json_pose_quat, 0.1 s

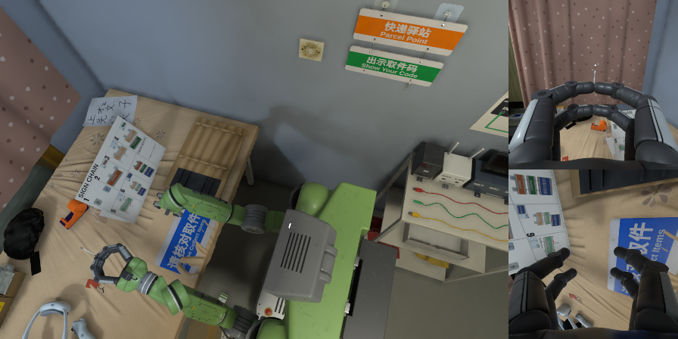R 646 -123 182, 45 -1 -89, -89 2 -45, 64, tips 18 -42 147, 18 39 147, -18 36 147, -18 -35 147. L 618 148 538, 98 -11 19, -11 -99 0, 0, tips 18 7 130, 18 -6 131, -18 -6 129, -18 6 130. Base. Camera 85 127 1416, 20 -38 -90, -94 -32 -7
{"right": {"position": [0.646, -0.123, 0.182], "rotation": [0.159, -0.681, 0.695, -0.166], "gripper": 0.064, "thumb": [0.018, -0.042, 0.147], "index": [0.018, 0.039, 0.147], "middle": [-0.018, 0.036, 0.147], "ring": [-0.018, -0.035, 0.147]}, "left": {"position": [0.618, 0.148, 0.538], "rotation": [0.043, 0.636, -0.036, 0.770], "gripper": 0.000, "thumb": [0.018, 0.007, 0.130], "index": [0.018, -0.006, 0.131], "middle": [-0.018, -0.006, 0.129], "ring": [-0.018, 0.006, 0.130]}, "base": [0.000, 0.000, 0.000]}

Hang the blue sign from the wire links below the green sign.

{"right": {"position": [0.647, -0.124, 0.181], "rotation": [0.160, -0.681, 0.695, -0.165], "gripper": 0.056, "thumb": [0.018, -0.037, 0.147], "index": [0.018, 0.034, 0.147], "middle": [-0.018, 0.031, 0.147], "ring": [-0.018, -0.030, 0.147]}, "left": {"position": [0.619, 0.148, 0.537], "rotation": [0.042, 0.637, -0.036, 0.769], "thumb": [0.018, 0.003, 0.127], "index": [0.018, 0.002, 0.127], "middle": [-0.018, 0.000, 0.126], "ring": [-0.018, 0.000, 0.126]}, "base": [-0.019, 0.030, 0.000]}
